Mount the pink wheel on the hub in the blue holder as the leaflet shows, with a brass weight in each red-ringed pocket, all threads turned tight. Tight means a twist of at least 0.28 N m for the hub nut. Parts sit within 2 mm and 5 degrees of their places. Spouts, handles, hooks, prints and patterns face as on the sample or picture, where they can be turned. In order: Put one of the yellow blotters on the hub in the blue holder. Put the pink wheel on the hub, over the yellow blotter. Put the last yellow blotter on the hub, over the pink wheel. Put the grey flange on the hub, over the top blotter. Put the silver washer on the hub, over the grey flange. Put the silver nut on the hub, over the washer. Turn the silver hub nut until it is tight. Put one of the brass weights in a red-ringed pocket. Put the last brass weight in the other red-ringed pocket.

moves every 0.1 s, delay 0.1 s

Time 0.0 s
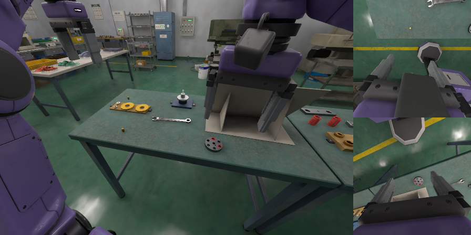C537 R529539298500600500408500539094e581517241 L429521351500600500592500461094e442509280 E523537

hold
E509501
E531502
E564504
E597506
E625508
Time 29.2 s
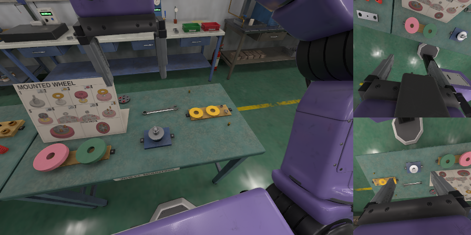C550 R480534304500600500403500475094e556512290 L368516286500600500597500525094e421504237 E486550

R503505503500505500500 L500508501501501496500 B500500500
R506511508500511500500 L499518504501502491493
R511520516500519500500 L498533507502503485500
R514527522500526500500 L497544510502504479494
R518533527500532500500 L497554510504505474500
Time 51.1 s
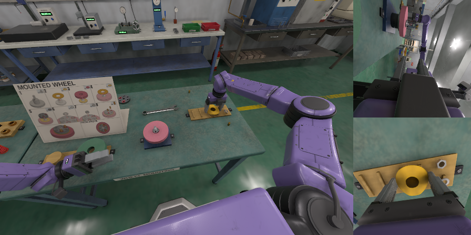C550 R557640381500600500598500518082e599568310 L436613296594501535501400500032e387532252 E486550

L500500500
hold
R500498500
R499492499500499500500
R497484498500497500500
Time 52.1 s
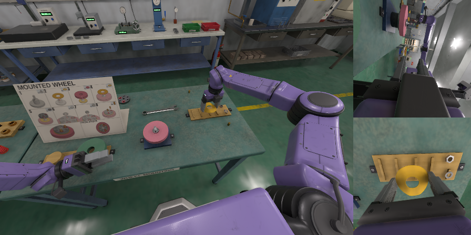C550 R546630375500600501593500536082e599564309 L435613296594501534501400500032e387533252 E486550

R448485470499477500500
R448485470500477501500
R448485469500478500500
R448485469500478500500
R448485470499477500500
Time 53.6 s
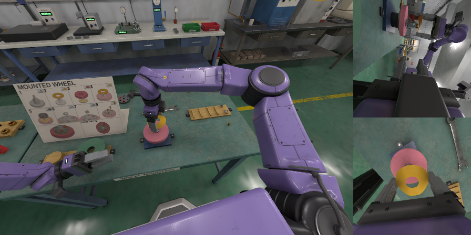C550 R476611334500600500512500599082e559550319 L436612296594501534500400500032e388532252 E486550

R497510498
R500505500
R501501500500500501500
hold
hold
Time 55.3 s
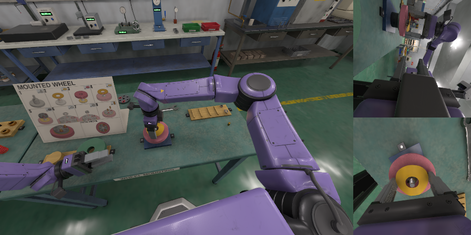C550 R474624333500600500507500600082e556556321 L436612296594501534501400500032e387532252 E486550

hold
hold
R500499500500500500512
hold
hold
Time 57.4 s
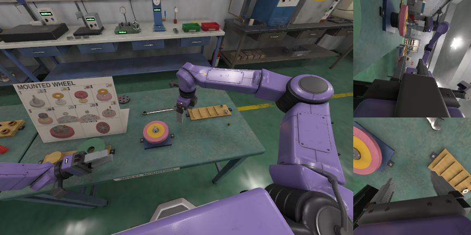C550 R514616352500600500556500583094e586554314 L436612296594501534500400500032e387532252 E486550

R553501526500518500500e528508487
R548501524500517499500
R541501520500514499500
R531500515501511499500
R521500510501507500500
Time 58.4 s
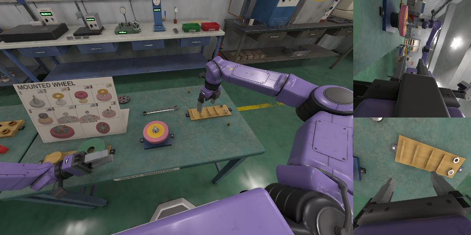C550 R540617365500600500579501561094e600557307 L435613296594501534501400500032e387532252 E486550

B501500501
B507500508
B518500522
R498501502 L498501501500500499500 B531501539
R496502504 B542502554
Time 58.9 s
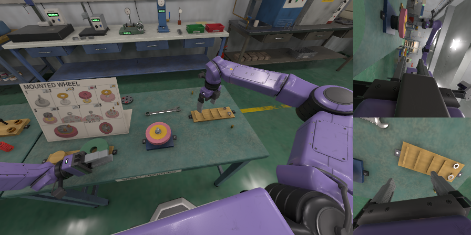C550 R540616366499600500579500561094e599557309 L435612297594501534501400500032e386533253 E486550

R495502504 B551503564
L498501502500500500500 B556504569
L499500500 B558504571
B557504569
B553503563
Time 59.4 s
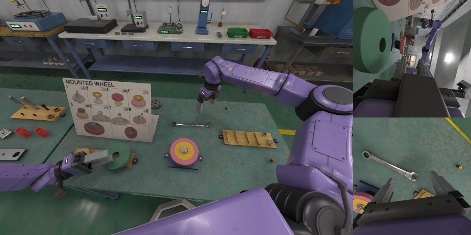C550 R539617365500600499579501561094e603557302 L435613296594500534500400500032e388533251 E486550

B545502555
B535502543
B523501530
R502498496501500500500 B511501513
R504498497 L503498498
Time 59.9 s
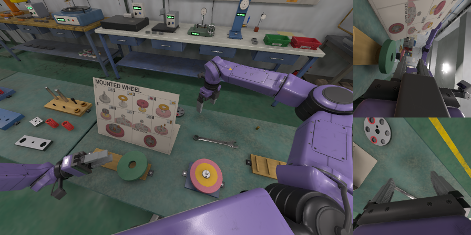C550 R540617365500600499579500561094e601557306 L436613296594500534500400500032e388533250 E486550

hold
hold
hold
hold
R492502503 B500500500
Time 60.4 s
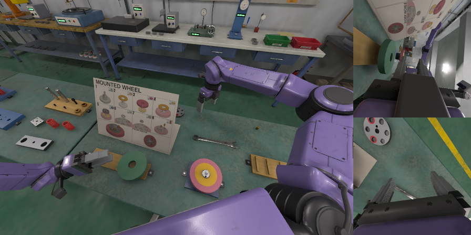C550 R540617365500600500579500561094e600557307 L436613296594500534500400500032e387533252 E486550

R484504505
R471505511
R460504516
R449504520
R444504521
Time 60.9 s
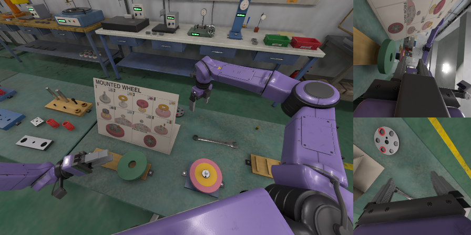C550 R530618369500600500579500561094e591557313 L435612296594500534500400500032e387533252 E486550

R443508521
R447513520
R459525516
R472534511
R487533506
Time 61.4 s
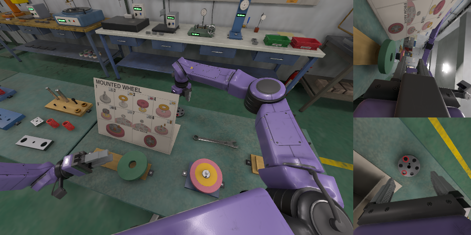C550 R505625379500600499579500561094e567560321 L436613296594500534500400500032e387533252 E486550

R495525503
R500513501
hold
hold
R500500500
hold
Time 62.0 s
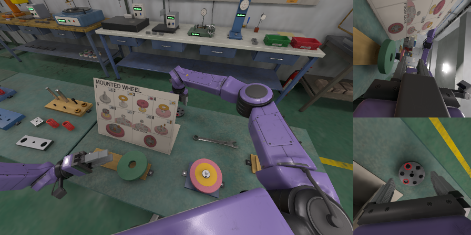C550 R503634380500600500579500561094e562566322 L436613296594500534500400500032e387533252 E486550

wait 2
R500507499
R500514498
R500519498
R500518499
R500517499
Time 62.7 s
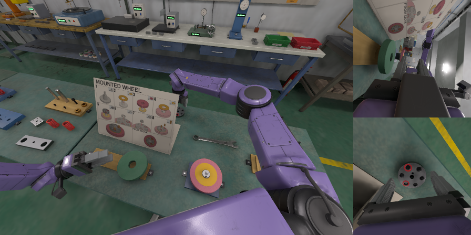C550 R502637380500600500579500561094e562568322 L436613296594500534500400500032e387533252 E486550

R500514499
R500509500
hold
hold
hold
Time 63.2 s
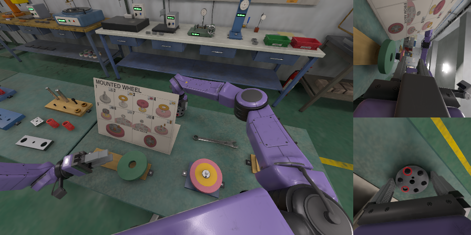C550 R502643379500600500579500561094e561571322 L436613296594500534500400500032e387533252 E486550

R500500500500500500477
hold
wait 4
R500492500
R500483500
R500467500
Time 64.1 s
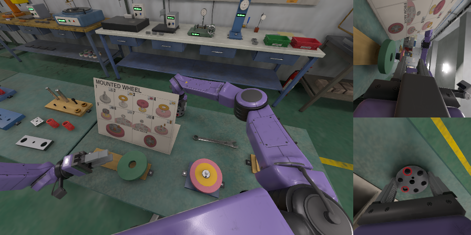C550 R502643379500600500579500561080e561571322 L436613296594500534500400500032e387533252 E486550

R500455499
R500449499
R500452499
R500462500
R499474500
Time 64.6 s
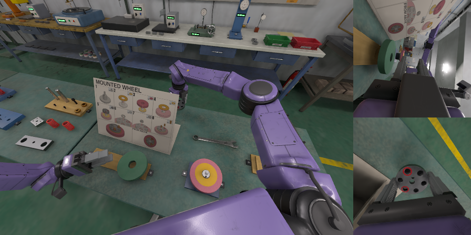C550 R503625379500600500579500561080e563561321 L436613296594500534500400500032e387533252 E486550

R499486500
R500493499
hold
hold
hold
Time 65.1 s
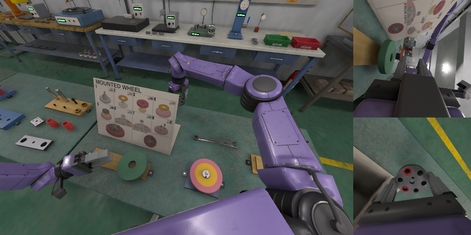C550 R502618379500600500579500561080e562558321 L436613296594500534500400500032e387533251 E486550

B500500499
B497500491
B493500476
R502498499 L502499499 B488500459
B484501445
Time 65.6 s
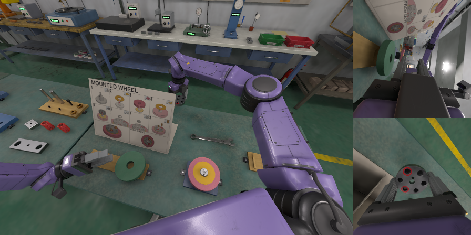C550 R503619379501600500579500561080e561558322 L436613296594500534500400500032e387533250 E486550

R504498499 B481501435
L502499499 B480501431
B479501432
R499497498 B481501435
B483501444
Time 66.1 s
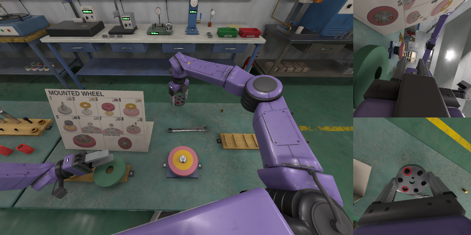C550 R503619379500600500579500561080e560558323 L436613296594500534500400500032e386533250 E486550

B487501457
R498499500 B492500473
hold
R495499500 L496501499
hold
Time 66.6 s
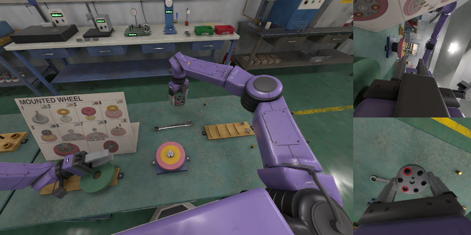C550 R502618379500600500579500561080e562558321 L436612297594500534500400500032e387533252 E486550

L499500499
R502497499
hold
hold
hold
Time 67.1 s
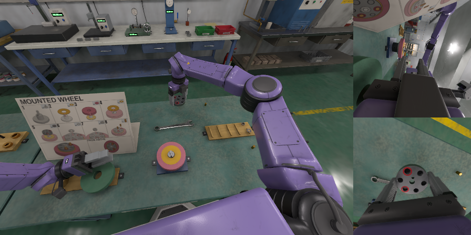C550 R502618379500600500579500561080e562558321 L435613296594500534500400500032e387533251 E486550

hold
hold
hold
R500490499500497500500
R500482497500494500500
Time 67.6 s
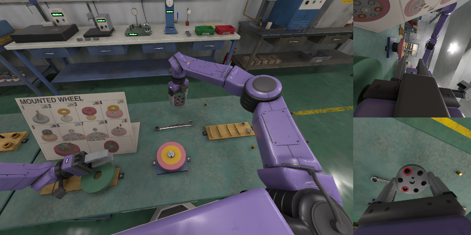C550 R502618379500600500579500561080e562558321 L436613296594500534500400500032e387533251 E486550

R499477490500486500500
R498480482500477500500
R497486473500469500500
R497492467500465500500
R497496464500463500500
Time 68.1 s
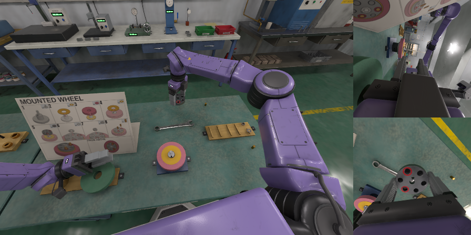C550 R502611372500600500555500584080e566553319 L436613296594500534500400500032e387533251 E486550

R497497463500463500500
R496497462500463500500
R496497462499462500500
R496497462499462500500
R496498462499462500500
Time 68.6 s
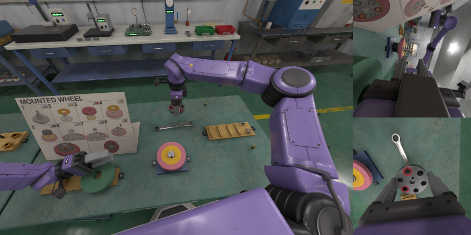C550 R500610355500600500497500600080e574550317 L436613296594500534500400500032e387533251 E486550

R496498462500463500500
R496498463500463500500
R496497463500463500500
R496497463500462500500
R496497462500462500500
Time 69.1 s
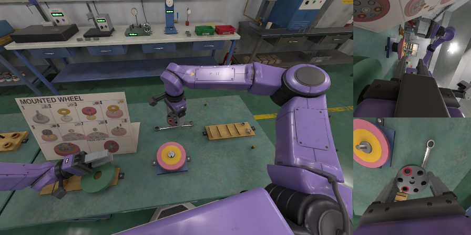C550 R498610338500600501440499580080e578547315 L436613296594500534500400500032e387533251 E486550

R496498462499463500500
R496497462499463500500
R496497463500463500500
R496498463500463500500
R496498463500463499500
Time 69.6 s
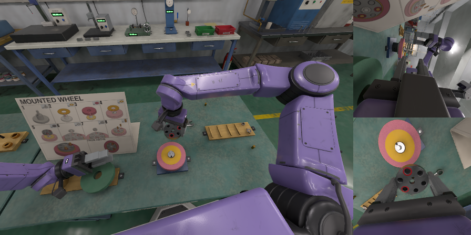C550 R496610320499600500405499530080e580545313 L436613296594500534500400500032e387533251 E486550

R496497463500462499500e495498501
R496498464500463500500e495499501
R497501468499466500500
R498505474499470500500
R499509484500478500500
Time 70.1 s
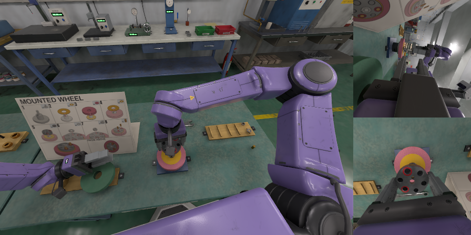C550 R494610304500600500404500472080e577543314 L436613296594500534500400500032e387533251 E486550

R500512492500486500500
R500509497500493500500
hold
hold
hold
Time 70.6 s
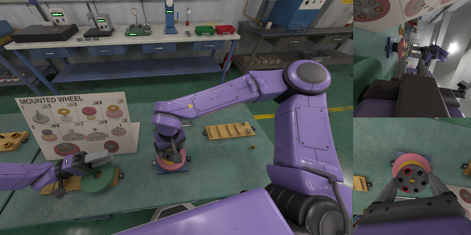C550 R494614301500600500411500455080e576544314 L436613296594500534500400500032e387533251 E486550

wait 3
R501500501
R501501502
R501502502
R501502501
R500503500
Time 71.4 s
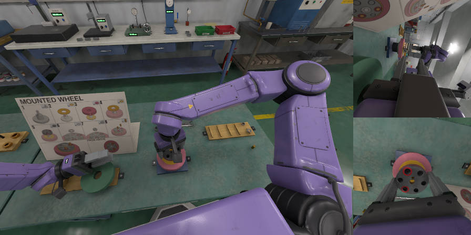C550 R494615301500600500411500455080e576545315 L436613296594500534500400500032e387533251 E486550

R500504499
R500504499
R500505500
R500505500
R500505500
